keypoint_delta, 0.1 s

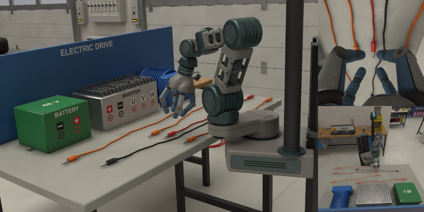R 34 473 1607, -29 95 12, 7 14 -99, 42, tips 0 -30 158, 30 0 158, 0 30 158, -30 0 158. Base. Camera 1431, -2 27 96, 100 6 0

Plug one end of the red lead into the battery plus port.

R498501503503501504504502495t500500500i500500500m500500500r500500500 B500500500
